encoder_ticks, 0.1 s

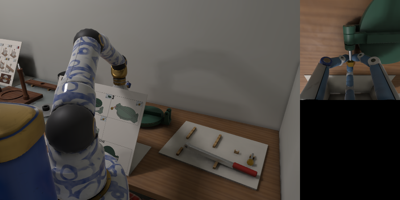R joints -14 63 -18 63 18 61 130, 637 40 47, -9 -2 -100, -70 -71 7, 12, tips 0 -11 145, 11 7 144, -16 9 146. Torso joints 588. Base. Camera -388 -242 640, 89 12 -44, 14 -99 1
1894,2768,1841,2768,2253,2743,3522,12,0,-11,145,11,7,144,-16,9,146,588,0,0,2048

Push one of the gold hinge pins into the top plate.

1899,2778,1840,2745,2253,2754,3524,0,-2,-2,140,-4,9,138,12,-7,125,588,0,0,2048
